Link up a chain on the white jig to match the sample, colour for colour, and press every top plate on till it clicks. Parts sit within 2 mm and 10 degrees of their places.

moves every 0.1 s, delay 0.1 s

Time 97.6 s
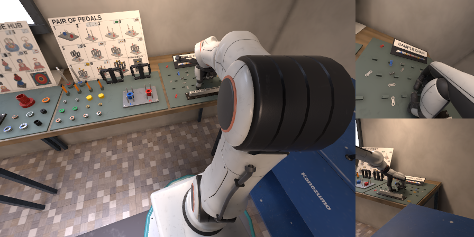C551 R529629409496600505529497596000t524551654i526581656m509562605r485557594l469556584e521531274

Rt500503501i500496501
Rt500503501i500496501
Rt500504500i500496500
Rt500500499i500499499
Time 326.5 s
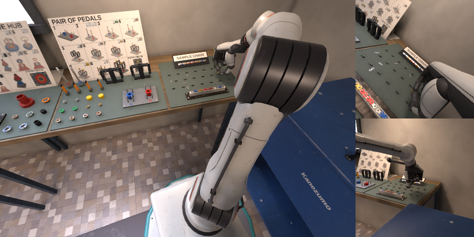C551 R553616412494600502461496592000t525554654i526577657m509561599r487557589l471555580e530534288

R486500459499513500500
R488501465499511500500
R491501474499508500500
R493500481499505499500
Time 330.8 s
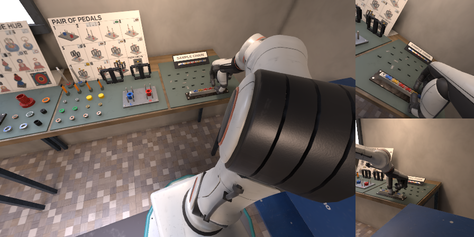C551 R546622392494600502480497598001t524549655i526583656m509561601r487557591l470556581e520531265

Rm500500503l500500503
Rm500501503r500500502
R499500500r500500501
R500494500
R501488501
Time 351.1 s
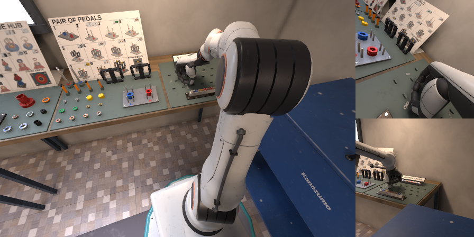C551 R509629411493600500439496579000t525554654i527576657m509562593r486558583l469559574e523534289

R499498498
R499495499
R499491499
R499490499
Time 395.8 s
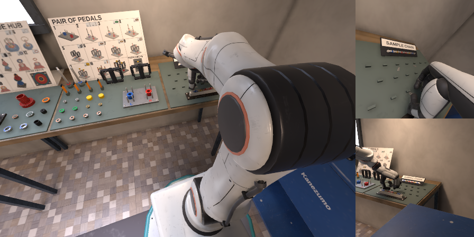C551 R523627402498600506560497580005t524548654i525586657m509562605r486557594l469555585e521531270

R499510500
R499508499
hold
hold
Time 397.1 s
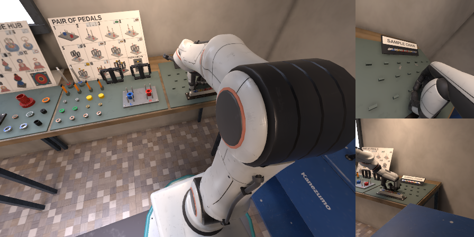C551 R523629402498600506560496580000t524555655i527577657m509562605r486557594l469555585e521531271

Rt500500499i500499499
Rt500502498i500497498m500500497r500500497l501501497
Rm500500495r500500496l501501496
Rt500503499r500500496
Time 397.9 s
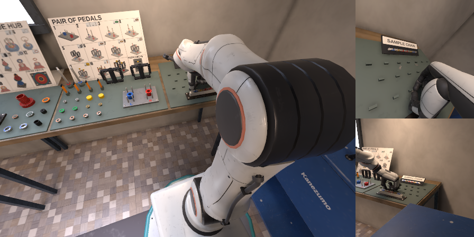C551 R523629402498600506560496580000t524555654i526577656m509562597r486557586l470557578e521531271

hold
Rm500501496r499501497l500501497
hold
R498502498
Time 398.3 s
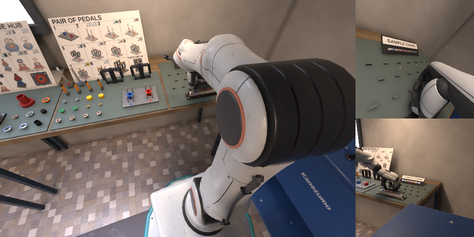C551 R523629402498600506560496580000t524555654i526577656m509563592r486558582l469558575e521531271

R498500498r500502499
R499497499
R499494499
R499491499
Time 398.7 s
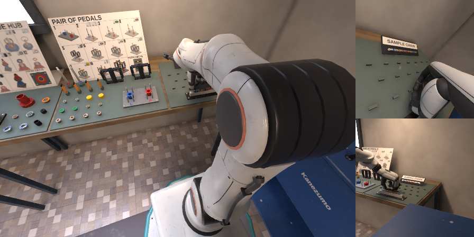C551 R523627402498600506560496580000t524555654i526577657m509563591r486560582l469558574e521531270

R498490499
R498490499
R499492499
R499496499
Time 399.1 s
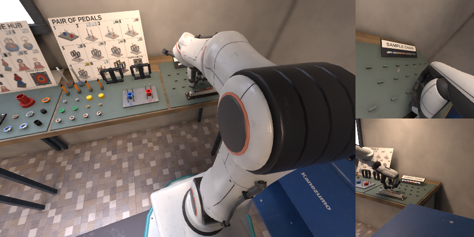C551 R523623402498600506560496580000t524555654i526577657m509563591r486560582l469558574e521531269

hold
hold
Ri501496498l501500501
hold
hold
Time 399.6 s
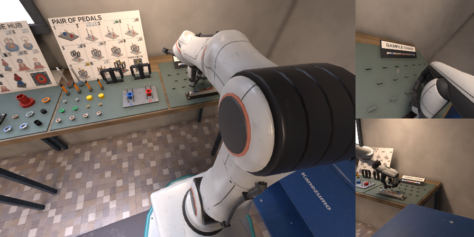C551 R523623402498600506560496580000t524554655i526577656m509563591r486560582l470558574e521531269

Rt500504498l502499500
hold
hold
hold
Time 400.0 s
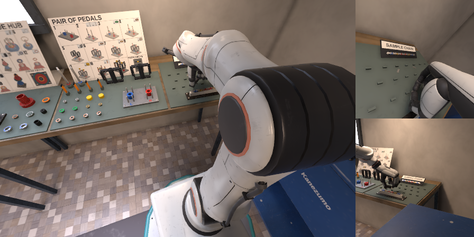C551 R523623402498600506560496580000t524554655i527577656m509563591r486560582l471558574e521531269

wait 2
R502494498500495500500
R506489497499489500500
R509488495500485500500
R510491494500483500500
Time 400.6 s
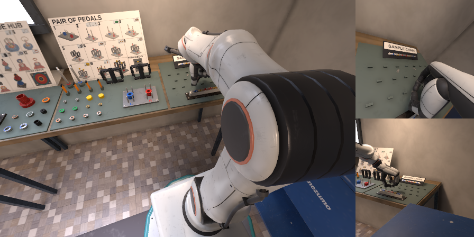C551 R526619401497600505548497588000t524554655i527577656m509563591r486560582l471558574e522531265

R513493493500483500500
R514496494500483500500
R514498493500483500500
R514500493501483500500
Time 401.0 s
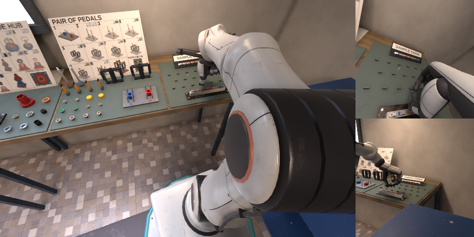C551 R532617399496600504523497597000t524554655i527577656m509563591r486560582l471558574e521531260

R514500493501483501500
R514501494500483501500
R514501494500483500500
R514501493500483500500
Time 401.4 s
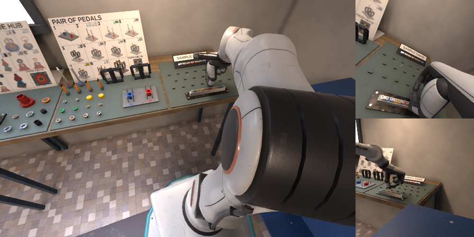C551 R539617396495600503497497600000t524554655i527577656m509563591r486560582l471558574e520531261

R514500494500485500500
R512500495500487500500
R507501496499492501500
hold
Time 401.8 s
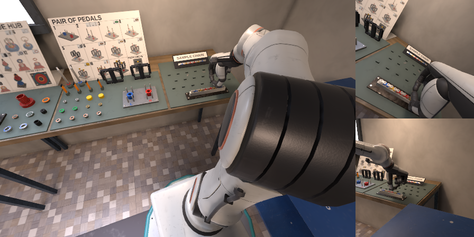C551 R544616394494600503479496598000t524554655i527577656m509563591r486560582l471558574e520531265

hold
hold
R497504496
R495507492
R494509492500501499500
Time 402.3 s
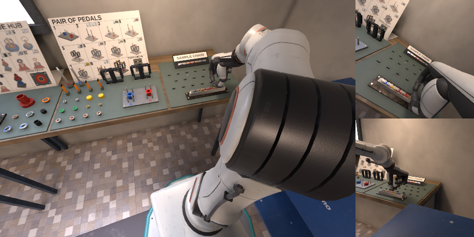C551 R544617393494600502479497598000t524554655i527577656m509563591r486560582l471558574e520531264

R495508494
R497507497
R499505498
R499503499
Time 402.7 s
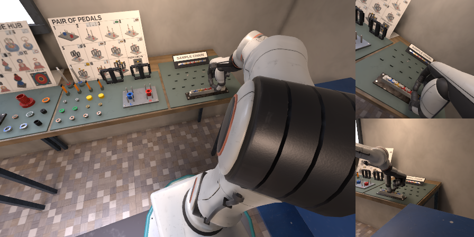C551 R543620391494600502480497598000t524554655i527577656m509563591r486560582l471558574e519531263

hold
hold
hold
Rt500502499i500498499l500500501
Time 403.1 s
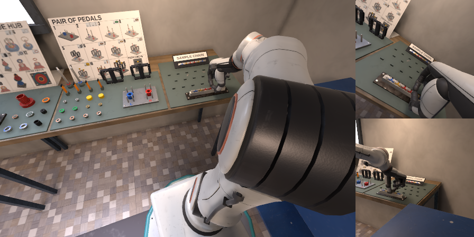C551 R543620391494600502480497598000t524554655i527577656m509563591r486560582l471558574e519531263

Rt500500499i500499500l500500501
Rt500499500i500501500l501500500
Rt500498500i500502500l501500500
Rt500497501i500503500
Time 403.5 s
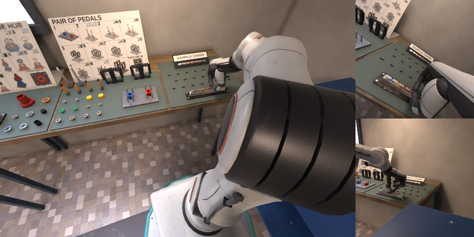C551 R543620391494600502480497598000t524554654i527577657m509563591r486560582l470558575e519531263

Rt500496500i499506500m500499506r500497504l500498503
Rm500499507r500497505l501497504
Rr500496505l500499507
Rm500500503r500498504l500500505
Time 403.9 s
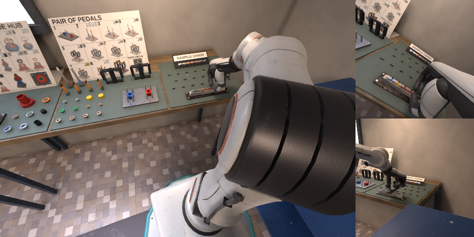C551 R543620391494600502480497598001t524550654i526583657m509562597r486557586l470555578e519531263

Rm500500503r500500503l500501504
Rm500500503r500500503l501500503
Rm500500503r500500503
R499498500m499500503r500500503
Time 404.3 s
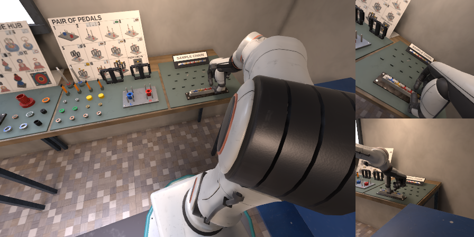C551 R543620391494600502480497598002t524550654i526584657m509562601r486556591l470555584e519531263

R500492500m499500503r500501502
R502489501m500500503
R506489504
R507494505
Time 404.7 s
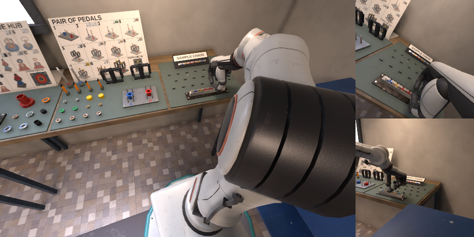C551 R544617391495600502480497598002t524550654i526584657m509561604r486556593l470555585e520531263

R503498502
hold
hold
hold
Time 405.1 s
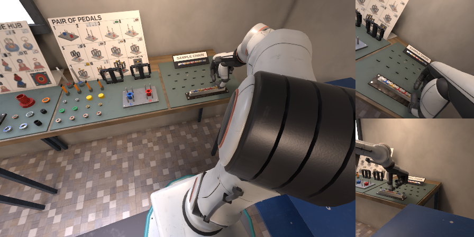C551 R546616392494600502480497598002t524550654i526584657m509561605r486557593l470555585e520531264

R493501505500506500500t500496500i499504500
R487501511500513500500
R484501513500517500500
R484500513500518499500
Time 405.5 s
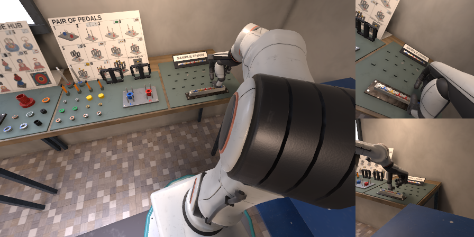C551 R542616396494600502496497600007t524546654i525588657m509562605r486557593l470555585e520531263

R484500513501518499500
R484500513501517499500
R484500512501517499500
R483500513501518500500
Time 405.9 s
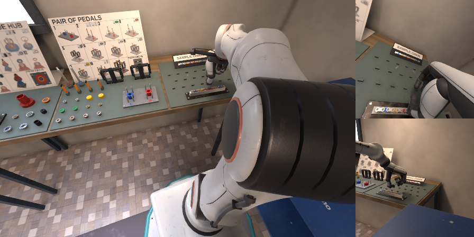C551 R536616402496600504522497598008t524546654i525588657m509562605r486557593l470555585e521531264

R483501513500518500500
R483502513500518499500
R483501513500518499500
R483501513500518499500
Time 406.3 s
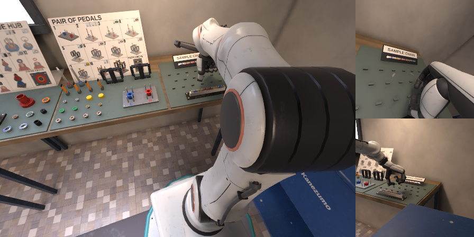C551 R529616408497600505548497588008t524546654i525588657m509562605r486557593l470555585e521531270

R484501513500518499500
R484501513500518500500
R484501513500518500500
R484501513500518499500
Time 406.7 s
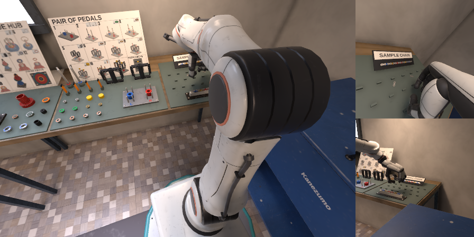C551 R523615414498600506570497571008t524546654i525588657m509562605r486557593l470555585e519532281

R484503513500517499500
R484504513500517500500
R485507512500518500500
R487510511499518500500
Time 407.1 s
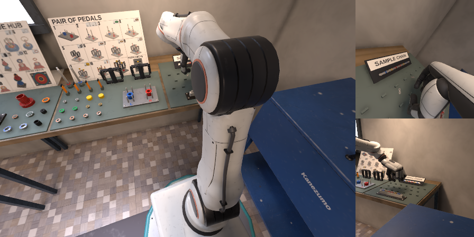C551 R517617420500600507587496549008t524546654i525588657m509562605r486557593l470555585e514536295

R488513509499516500500
R491514507500513500500
R494510504500507500500
hold
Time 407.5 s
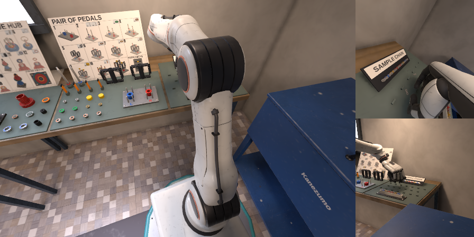C551 R514622424502600506595496531008t524546654i525588657m509562605r486557593l470555585e509540305

R500500499500500500500
R500500498
hold
R499503503
R500507506
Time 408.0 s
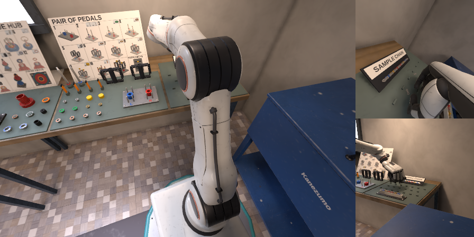C551 R514622424502600506595496531008t524546654i525588657m509562605r486557593l470555585e509541306

R501511508
R501512507
R500512504
R499511501
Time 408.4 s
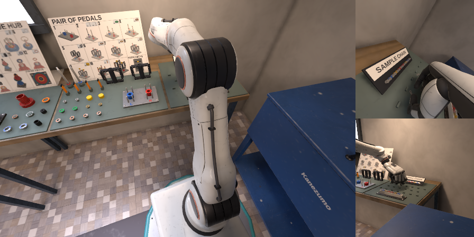C551 R514626427502600506595497531008t524546654i525588657m509562605r486557593l470555585e508543310

R499508500
R499506500
hold
hold
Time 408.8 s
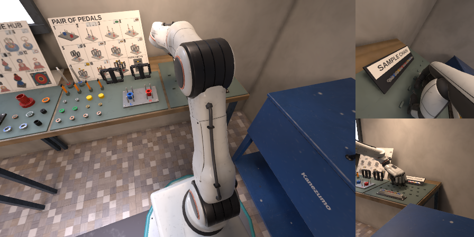C551 R514629428502600506595496531007t524546654i525588656m509562605r486557593l470555585e508543310

Rt500504501i500498500
Rt501506501i501495501
hold
Rt500503500i500495500
Rt500502500i500495500
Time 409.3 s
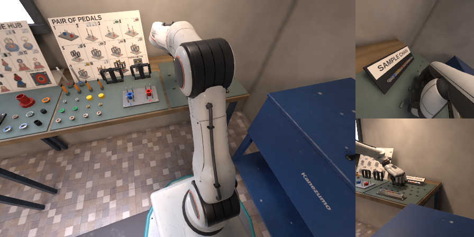C551 R514629428502600506595496531000t525551655i526583657m509562605r486557593l470555585e508543310

Rt500502500i501495500
R499503498t500503500i501495500
Rt500503500i500495500
Rt500503500
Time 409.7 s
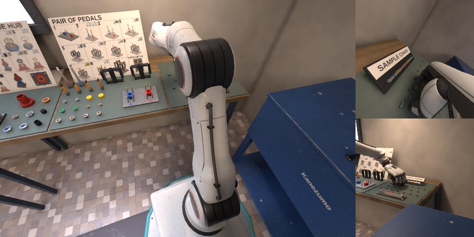C551 R514629428502600506595496531000t525554654i527577656m509562605r486557593l470555585e508543310

Rt500499500i499500500
Rt500502499i500498499m500500498r499501498l500500498
Rt501503498i501497498m500499495r500500496l501500496
Rr500500496
Rm500500495r500500496l501501496
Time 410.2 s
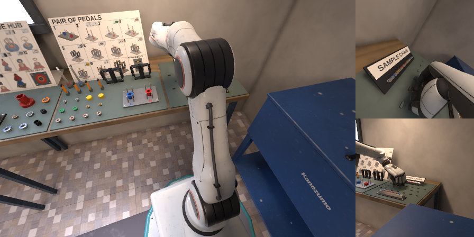C551 R514629428502600506595496531000t525554654i527576656m509561601r486557590l470555582e508543310

Rt500503499m500500495r500500496l501501496
Rr500501496
Rm500500496r500501496l500501497
hold
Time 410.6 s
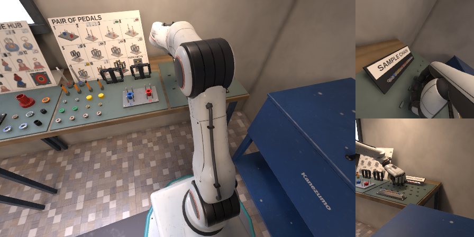C551 R514629428502600506595496531000t525554654i527577656m509561596r487557585l471557577e508543310

Rm500501497r499501498l500501498
hold
R499501498m500502498r499502498l500501498
R499500498
R499497498
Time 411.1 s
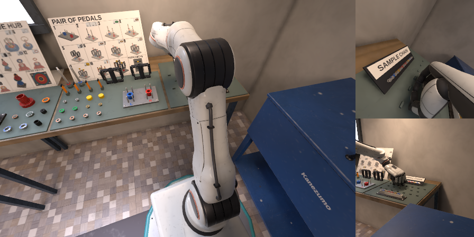C551 R514629428502600506595496531000t525554654i527577656m509563592r486559582l469558574e508543310

R499493499
R499490499
R499489499t500502499i500498499m500500501l501500501
R499489499m500499502r500500502l501499502
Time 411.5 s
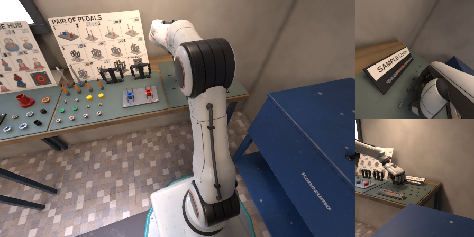C551 R514626428502600506595496531000t525554654i527576656m509563591r486559581l469559574e508543309

R500491499m500499503r500500503l501499503
R500495499m500499503
Rm500500503r500500502
hold
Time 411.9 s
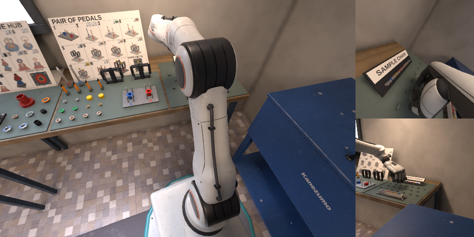C551 R514623428502600506595496531000t524554654i526577656m509562595r486559585l470558577e509542309

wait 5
Rl501499499
R499499498
hold
R500500499l501499499
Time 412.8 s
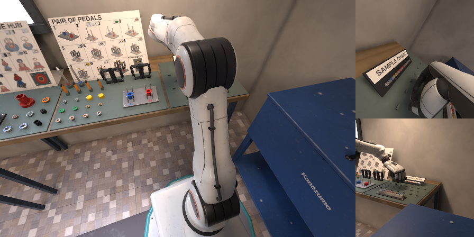C551 R514622428502600506595496531000t524554654i526577656m510562596r486559585l470557576e509542309

hold
Rl501499500
hold
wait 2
R502493496500494500500
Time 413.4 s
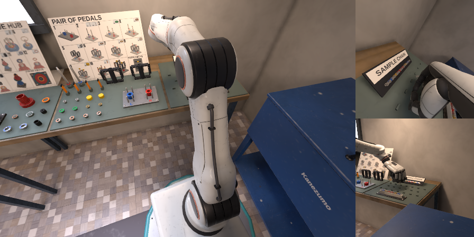C551 R514622428502600506595496531000t524554654i526576656m510562596r486559585l470555576e509542309

R506486492500488500500
R511485488500484500500
R513490487500483500500
R515494486500482500500
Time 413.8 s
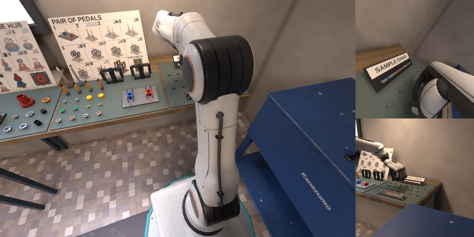C551 R519617424501600506586497551000t524554654i526576656m510562596r486559585l470555576e513537298

R516497484501482500500
R516499483501482500500
R516499484500482500500
R516500484500482500500
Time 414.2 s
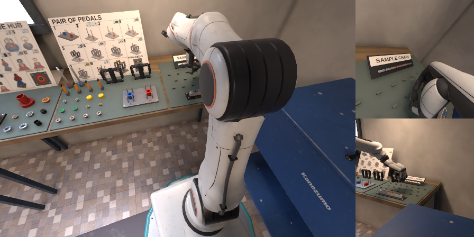C551 R526616418499600505568497573000t524554654i526576656m510562596r486559585l470555576e519533284

R516500484501482500500
R516500484501482501500
R516500484500482501500
R515501484500482500500
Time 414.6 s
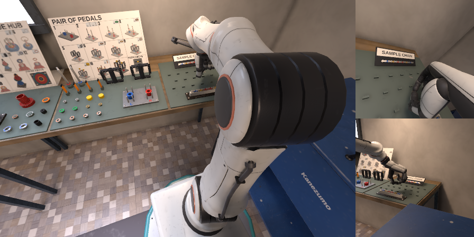C551 R533616411497600505545497589000t524554654i526576656m510562596r486559585l470555576e521531273

R515501484500482500500
R515500485500482500500
R515500485500483501500
R514500485500483501500
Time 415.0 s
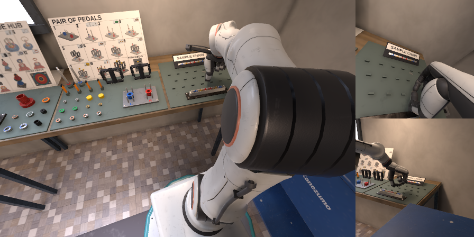C551 R540616405496600504519497598000t524554654i526576656m510562596r486559585l470555576e521531267

R514501486500482500500
R514500486500482500500
R514501485499482501500
R514500486499484501500
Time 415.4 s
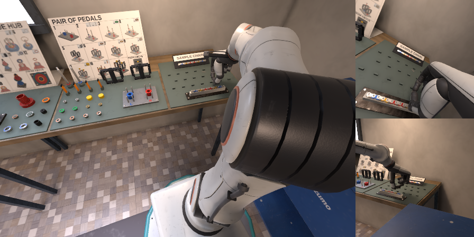C551 R546616398495600503492496600000t524554654i526576656m510562596r486559585l470555576e521531266

R513501488500487500500
R508501491500491500500
hold
R499501499
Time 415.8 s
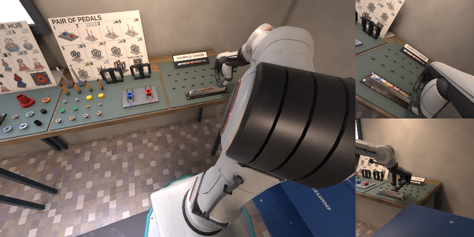C551 R550616395494600503479496598000t524554654i526576656m510562596r486559585l470555576e521531268

hold
R499501499499500500500
hold
R498502498
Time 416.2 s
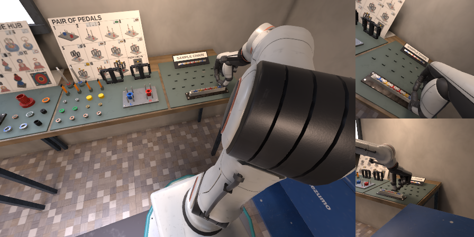C551 R550616395494600502479497598000t524554654i526576656m510562596r486559585l470555576e521531268

R496504495500501500500
R494507493
R495508493
R496508495
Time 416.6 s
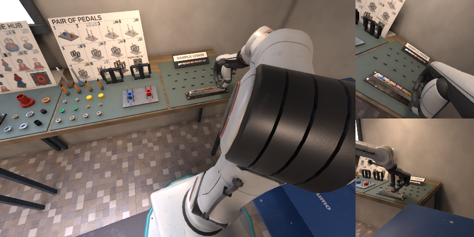C551 R549619393494600502480497598000t524554654i526576656m510562596r486559585l470555576e521531266

R498506498
R498504499
hold
hold
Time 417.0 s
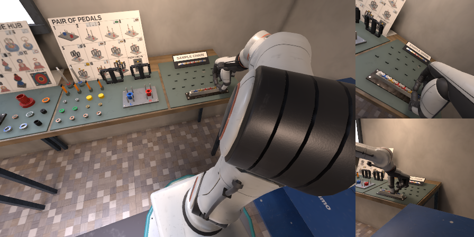C551 R549620392494600502480497598000t524554654i526576656m510562596r486559585l470555576e521531266

hold
hold
hold
R498501500
